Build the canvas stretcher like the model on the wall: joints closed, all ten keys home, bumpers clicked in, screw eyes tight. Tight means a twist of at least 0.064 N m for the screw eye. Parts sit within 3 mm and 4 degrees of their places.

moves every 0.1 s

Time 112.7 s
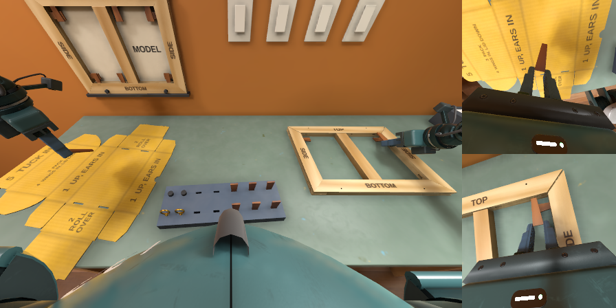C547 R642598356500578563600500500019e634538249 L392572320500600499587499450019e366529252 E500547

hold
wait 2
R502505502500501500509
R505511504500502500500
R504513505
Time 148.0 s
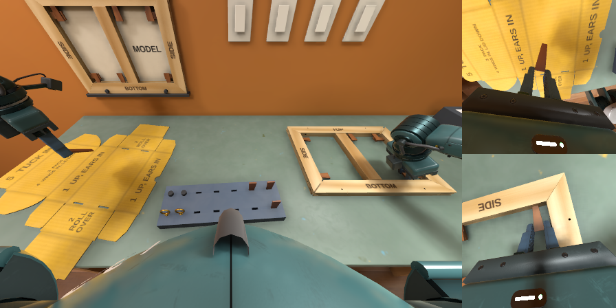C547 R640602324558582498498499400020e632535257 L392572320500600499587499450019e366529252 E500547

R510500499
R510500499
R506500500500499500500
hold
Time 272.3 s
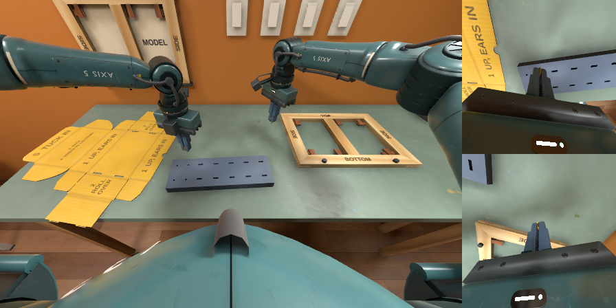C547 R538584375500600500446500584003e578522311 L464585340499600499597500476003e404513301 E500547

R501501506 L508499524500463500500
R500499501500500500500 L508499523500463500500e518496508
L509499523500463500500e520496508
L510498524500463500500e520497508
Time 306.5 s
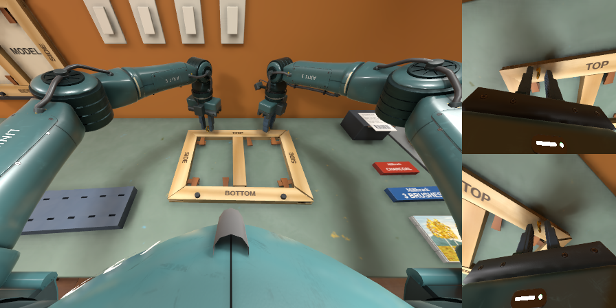C547 R536597376500600500569500573018e575529313 L475594377500600501593501463020e433533315 E500547

hold
hold
hold
R500501500500501500500 L501501500500501500500
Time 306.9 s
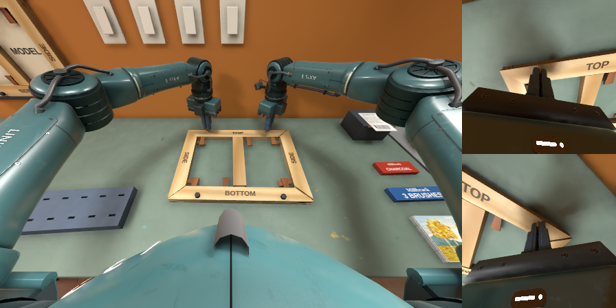C547 R536597376500600500569500573003e575529313 L475594377500600501593501463003e433533315 E500547

R500502500500508500500 L501502500500508500500
R500504500500515500500 L500504500500516499500
R500504500500522501500 L500504500500522499500
R500504500500524501500 L500504500500523500500
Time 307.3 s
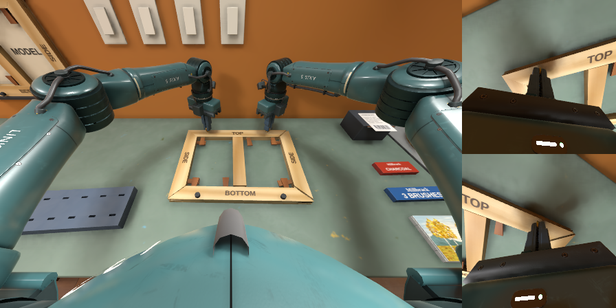C547 R536597376501600500581499559003e575528313 L475595377500600501584501446003e433533315 E500547

R500504500499516501500 L500504500500516500500
hold
R500504500500502501500
hold
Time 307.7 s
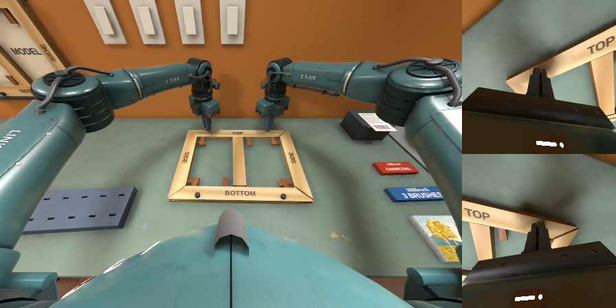C547 R536597376501600500588499547003e575528313 L475595377500600501575501434003e433533315 E500547

hold
L500504500500518500500
L500504500500534500500
L500504500500527500500
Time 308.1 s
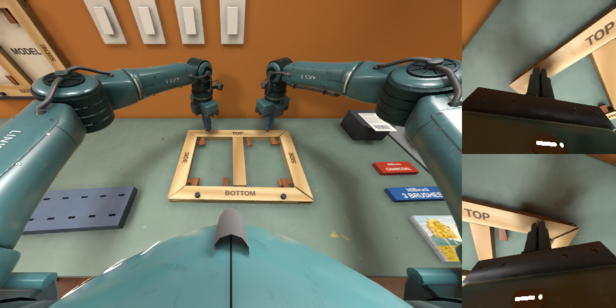C547 R536597376501600500589499546003e575528313 L475595377500600501558501419003e433534315 E500547

L500504500499511500500
hold
hold
L500504500500508500500
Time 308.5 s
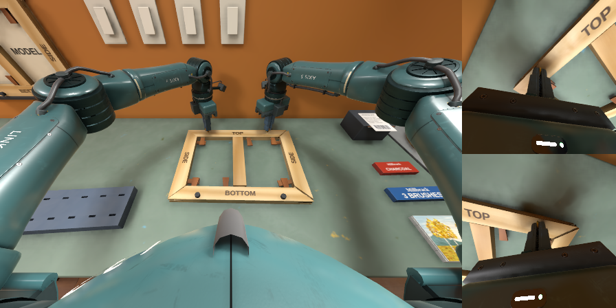C547 R536597376501600500589499546003e575528313 L475595377500600501550501413003e433534315 E500547

L500504500500516500500
L500504500500519500500
L500504500500519500500
L500504500500519500500
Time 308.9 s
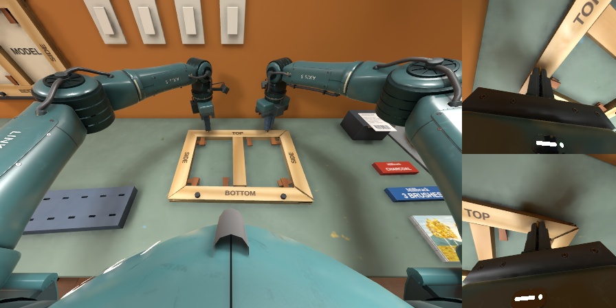C547 R536597376501600500589499546003e575528313 L475595377500600501528501404003e433534315 E500547

L500504500500520500500
L500504500500520500500
L500504500499520500500
L500504500499519500500
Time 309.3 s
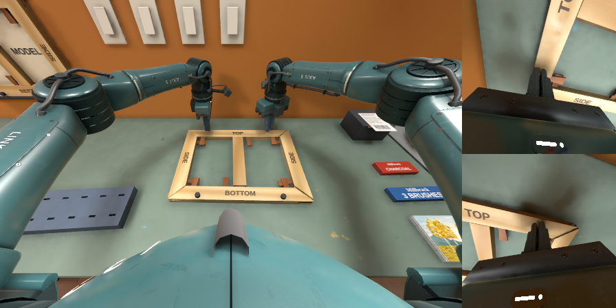C547 R536597376501600500589499546003e575528313 L475595377500600501500501400003e433534315 E500547

L500504500500519500500
L500504500500520500500
L500504500500520500500
L500504500500520500500
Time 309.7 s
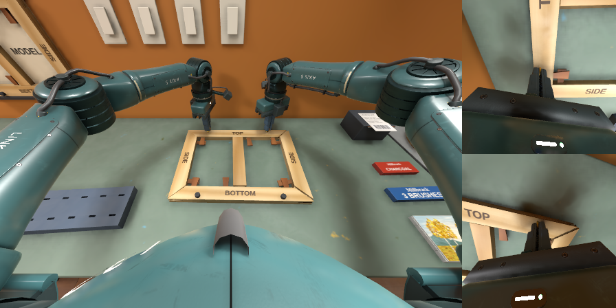C547 R536597376501600500589499546003e575528313 L475595377500600501476501403003e433535315 E500547

L500504500500519500500
L500504500500519500500
L500504500500520500500
L500504500500520500500
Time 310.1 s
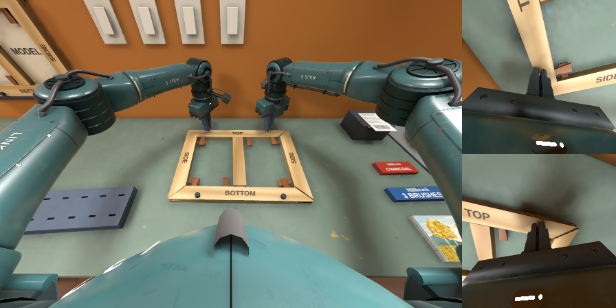C547 R536597376501600500589499546003e575528313 L475595377500600501447501415003e433535315 E500547

R500501501500500500500 L500501501500498500500
hold
hold
hold
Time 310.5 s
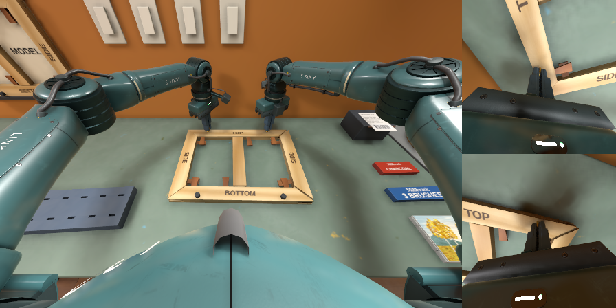C547 R536597376501600500589499546003e575528313 L475595377500600501449501414003e433535315 E500547

R500501500
L500501500500501500500
L500501500500506500500
L500501500500514500500
R500500500500500500500 L500500500500499500500
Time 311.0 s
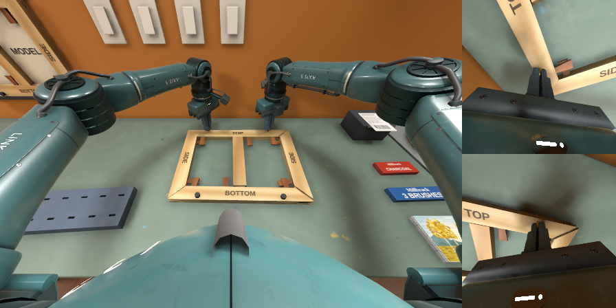C547 R536597376501600500589499546003e575528313 L475595377500600500440500420003e433535315 E500547

hold
hold
hold
hold
L500500500500507500500
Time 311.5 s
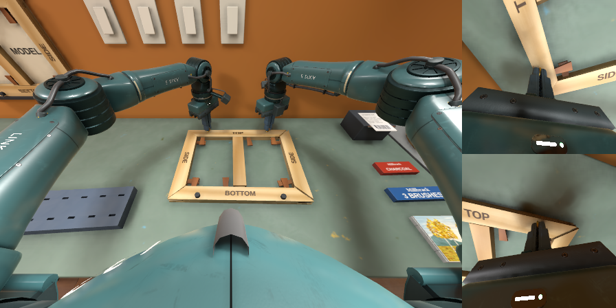C547 R536597376502600501589498546003e575528313 L475595377500600500446500416003e433535315 E500547

L500500500500515500500
L500500500500519500500
L500500500500495500500
hold
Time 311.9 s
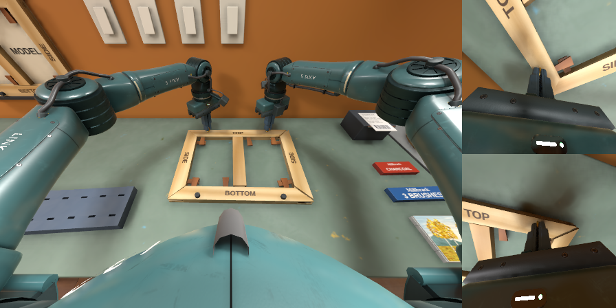C547 R536597376502600501589498546003e575528313 L475595377500600500437500423003e433535315 E500547

L500500500500492500500
hold
hold
L500500500500507500500
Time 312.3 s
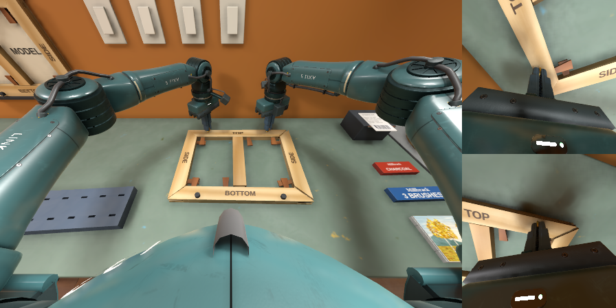C547 R536597376502600501589498546003e575528313 L475595377500600500442500419003e433535315 E500547

L500500500500515500500
L500500500500519500500
L500500500500495500500
hold
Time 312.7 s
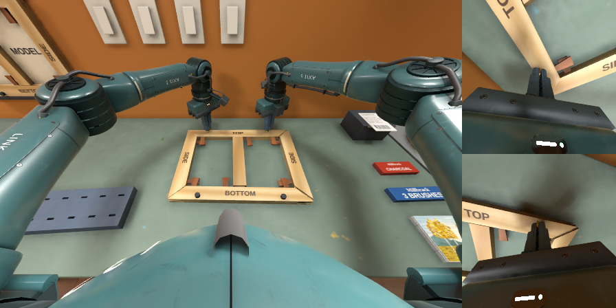C547 R536597376502600501589498546003e575528313 L475595377500600500437500423003e433535315 E500547

L500500500500492500500
hold
hold
L500500500500507500500
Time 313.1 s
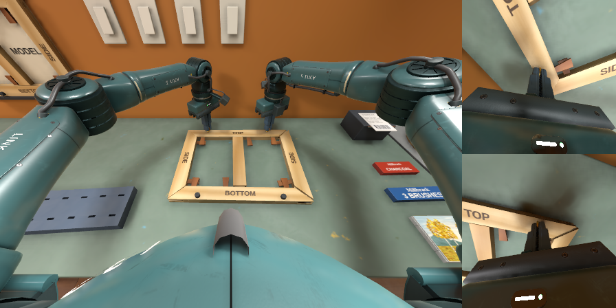C547 R536597376502600501589498546003e575528313 L475595377500600500438500422003e433535315 E500547

L500500500500515500500
L500500500500520500500
R500500500500500500500 L500500500500495500500
hold
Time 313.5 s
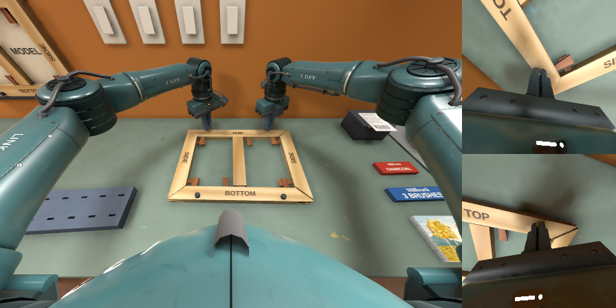C547 R536597376502600501589498546003e575528313 L475595377500600500433500426003e433535315 E500547

hold
hold
hold
L500500500500507500500
L500500500500515500500
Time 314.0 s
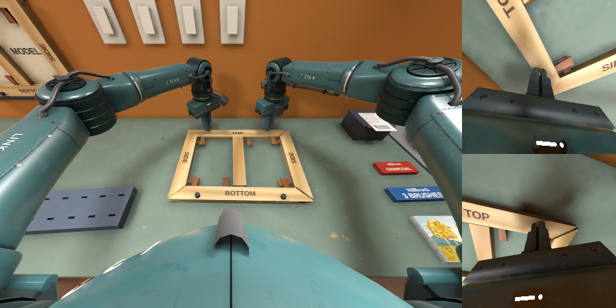C547 R536597376502600501589498547003e575528313 L475595377500600500433500426003e433535315 E500547

L500500500500519500500
L500500500500494500500
hold
hold
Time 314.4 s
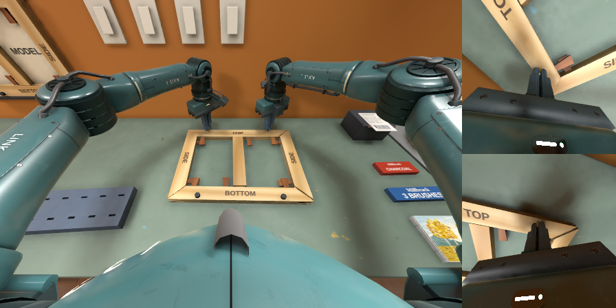C547 R536597376502600501588498547003e575528313 L475595377500600500430500429003e433536315 E500547

hold
hold
L500500500500507500500
L500500500500515500500
L500500500500500500500
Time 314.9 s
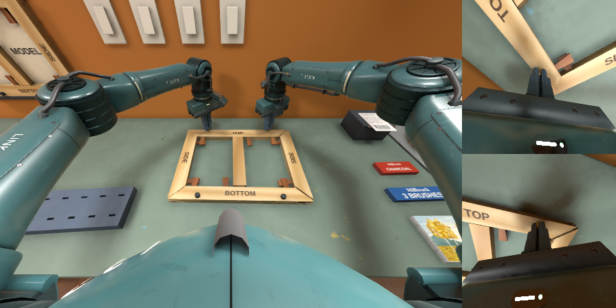C547 R536597376502600500589498546003e575528313 L475595377500600500424500435003e433536315 E500547

hold
hold
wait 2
L500500500500501500500
L500500500500508500500
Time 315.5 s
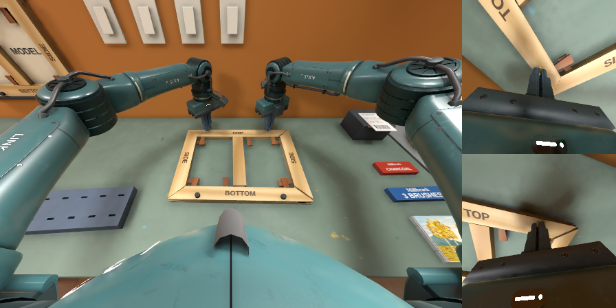C547 R536597376502600501588498547003e575528313 L475595377500600500428500431003e433536315 E500547

L500500500500515500500
L500500500500496500500
hold
hold
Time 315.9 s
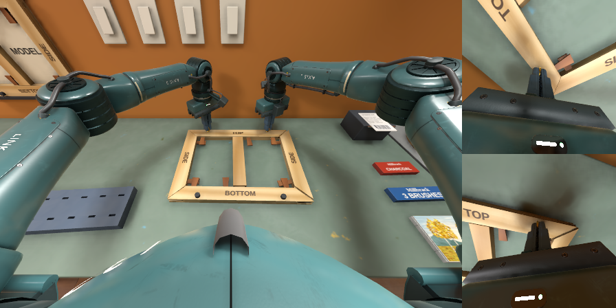C547 R536597376502600501588498547003e575528313 L475595377500600500428500431003e433536315 E500547

hold
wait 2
L500500500500508500500
L500500500500516500500
L500500500500499500500
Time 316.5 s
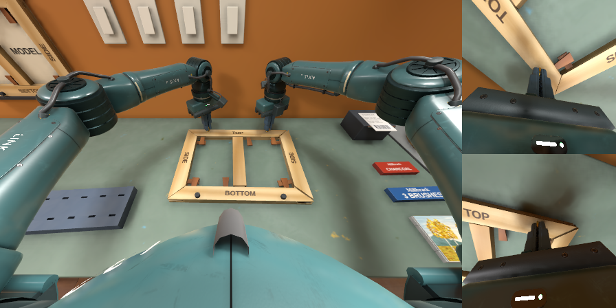C547 R536597376502600500589498546003e575528313 L475595377500600501422501437003e433536315 E500547

hold
hold
hold
hold
R500500500500506500500
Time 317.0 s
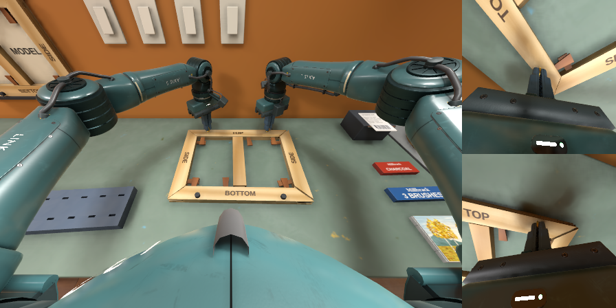C547 R536597376502600500588498547003e575528313 L475595377500600501426500433003e433536315 E500547

R500500500500512500500
R500500500500510500500
hold
hold
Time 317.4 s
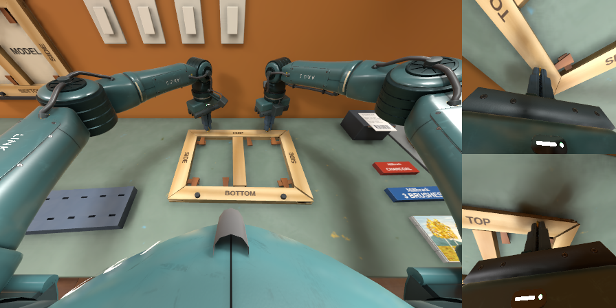C547 R536597376502600500593498537003e574528313 L475595377500600500426500433003e433536315 E500547

L500500500500503500500
L500500500500506500500
hold
L500500499
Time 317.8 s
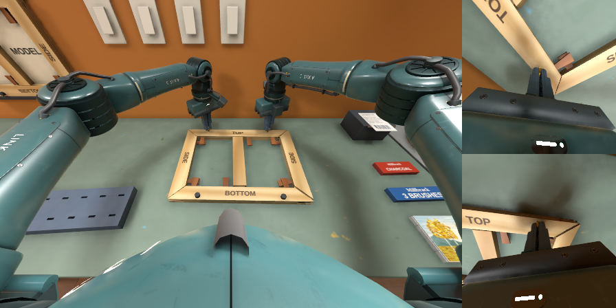C547 R536597376503600500593498536003e574528313 L475595377500600501424500435003e433536315 E500547

hold
hold
R500500501500500501526 L500500499500503500525
hold
R500500500
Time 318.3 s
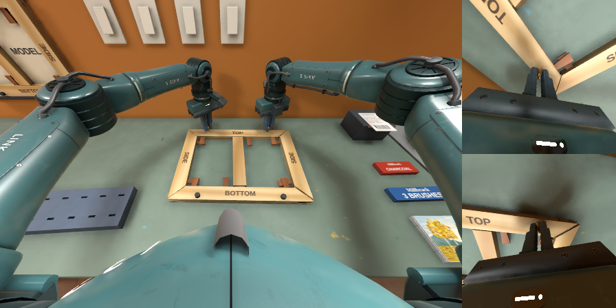C547 R536597376502600500593498537012e574528313 L475595377500600501423500436014e433536315 E500547

hold
hold
hold
R500495500 L500495500
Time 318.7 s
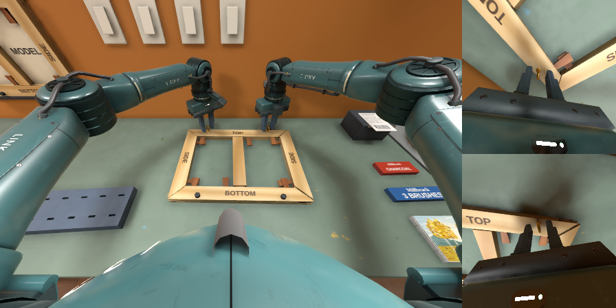C547 R536597376502600500593498536029e574528313 L475595377500600501422500437028e433536315 E500547

R500486500 L500485500
R502478496500497500500 L497477496500497500500
R507476490500491500500 L491477488499491500500
R514484481500483500471 L482485477499483500472
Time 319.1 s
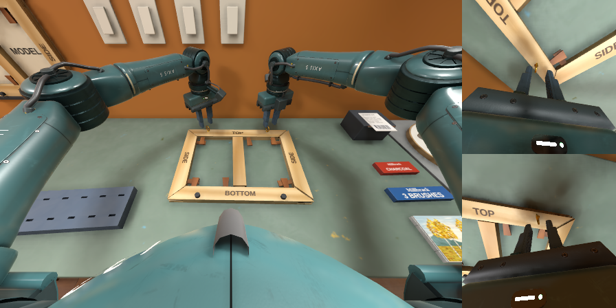C547 R537589374502600500591498542029e577524312 L473587375500600500426500433028e429532314 E500547

R521496472500474500500 L473497465499475500500
R526505465500468500500 L466506456499469500500
R528508463499466500500 L463510452499466500500
R528509463499465500500 L464510453499466500500
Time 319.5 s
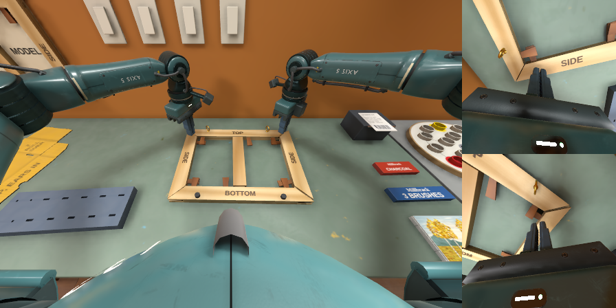C547 R546589363501600501570498571005e595522304 L462587361500600500453500412002e407530307 E500547

R528509463499465500500 L467510456499469500500
R527508464499467500500e535502473 L473508464499474500500
R526508465499469500500e531502473 L480506474499481500500
R521507471499473500500 L488504485499489500500
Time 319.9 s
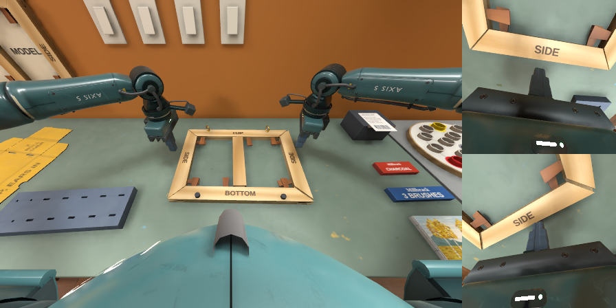C547 R558593346500600501523499597000e611523292 L449591343500600500495500400000e391531296 E500547

R516506478499480500500 L495502493499495500500
R510503487499488499500
R504501495499495499500
hold
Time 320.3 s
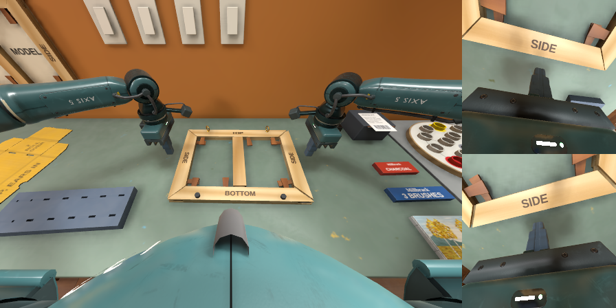C547 R563594340500600501503499600000e616524287 L448592341500600500500500400000e390532295 E500547

hold
R500500500
hold
hold
R499511500499500501500 L501511500501500501500
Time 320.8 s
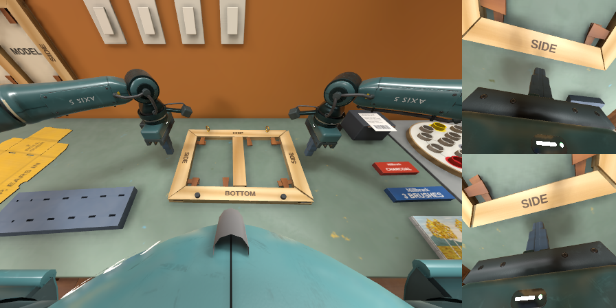C547 R563594340500600500503500600000e615524287 L448592341500600500500500400000e390532295 E500547

R497521500 L503522499501500502500
R496523501499499500500 L505525499500500503500e506506506
R494516501499499500500 L506518500e508503507
R493508501 L508510500
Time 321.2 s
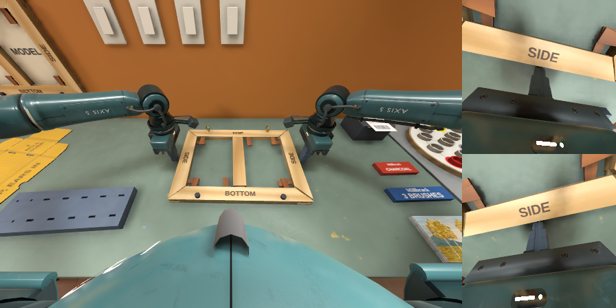C547 R561602340500600498502502600000e614527290 L450601341497600500500500400000e392534297 E500547

R491503500 L509504500500499500500
R490499500 L510500500
R491500500 L509500500
R493500500 L508500499
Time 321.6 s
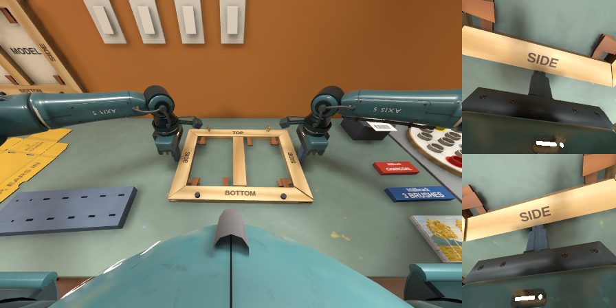C547 R559603340501600498503502600000e612528292 L452601341495600500501500400000e394534299 E500547

hold
hold
hold
hold
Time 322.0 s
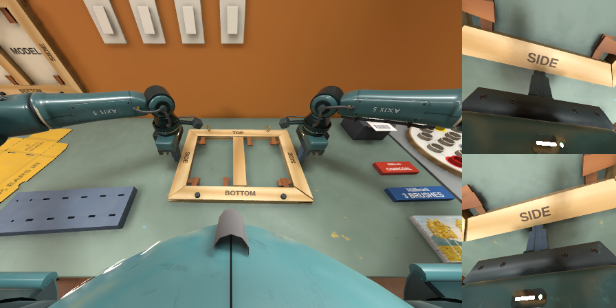C547 R559603340501600498503502600000e612528292 L452601341495600500501500400000e394534299 E500547

hold
hold
hold
hold
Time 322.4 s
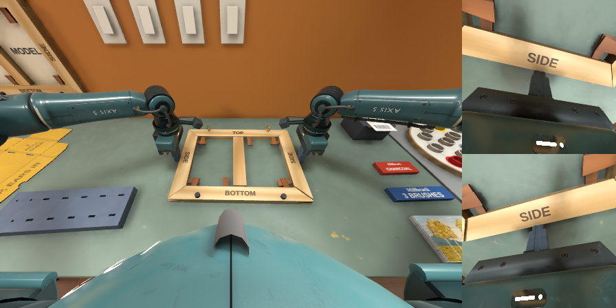C547 R559602340501600498503502600000e612527292 L452601341495600500501500400000e394534299 E500547

hold
hold
hold
hold
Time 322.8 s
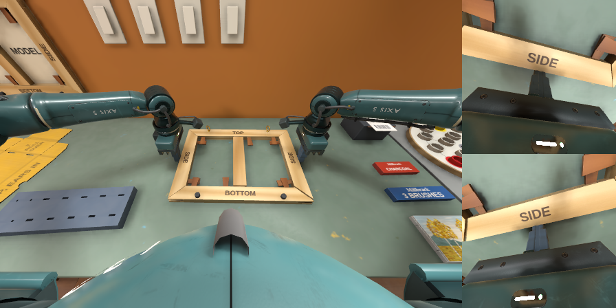C547 R559602340501600498503502600000e612527292 L452601341495600500501500400000e394534299 E500547

hold
hold
hold
hold
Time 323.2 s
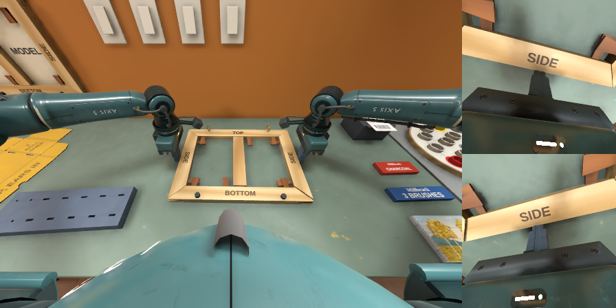C547 R559602340501600498503502600000e612527292 L452601341495600500501500400000e395534299 E500547

hold
hold
hold
hold
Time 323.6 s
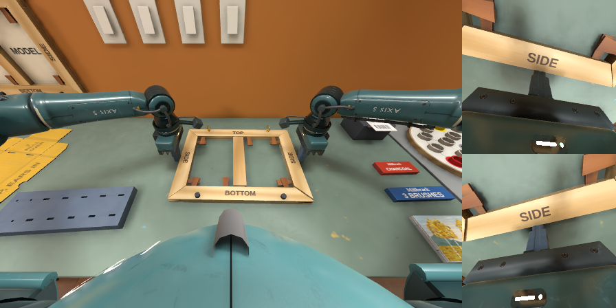C547 R559602340501600498503502600000e612527292 L452601341495600500501500400000e395534299 E500547

hold
hold
hold
hold
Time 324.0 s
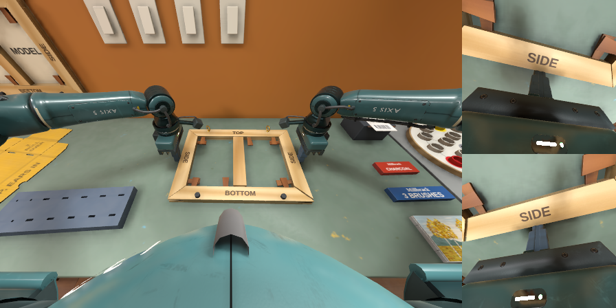C547 R559602340501600498503502600000e612527292 L452601341495600500501500400000e395534299 E500547

hold
hold
hold
hold
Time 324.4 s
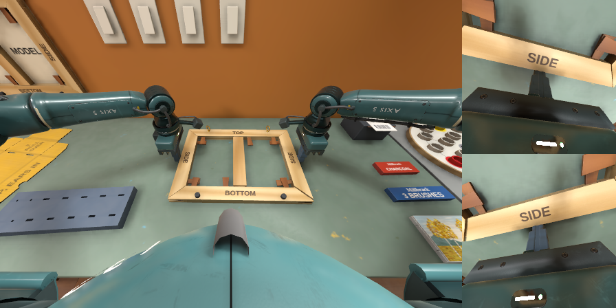C547 R559602340501600498503502600000e612527292 L452601341495600500501500400000e395534299 E500547

hold
hold
hold
hold
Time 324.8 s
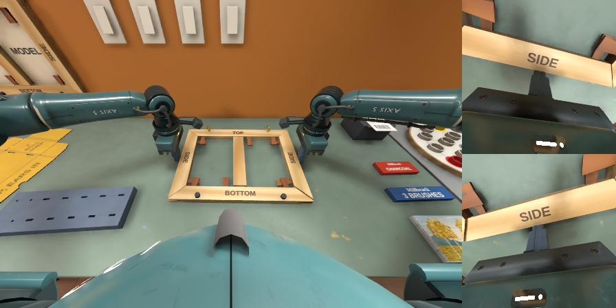C547 R559602340501600498503502600000e612527292 L452601341495600500501500400000e395534299 E500547

hold
hold
hold
hold
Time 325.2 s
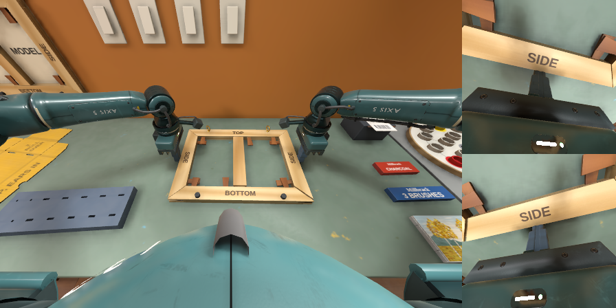C547 R559602340501600498503502600000e612527292 L452601341495600500501500400000e395534299 E500547

hold
hold
hold
hold
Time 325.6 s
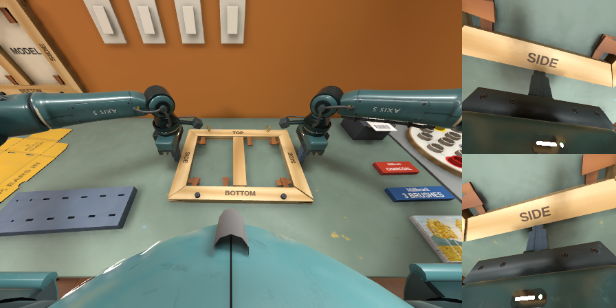C547 R559602340501600498503502600000e612527292 L452601341495600500501500400000e395534299 E500547

hold
hold
hold
hold
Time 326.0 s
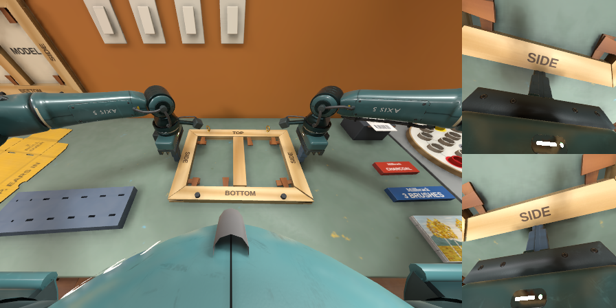C547 R559602340501600498503502600000e612527292 L452601341495600500501500400000e395534299 E500547

hold
hold
hold
hold
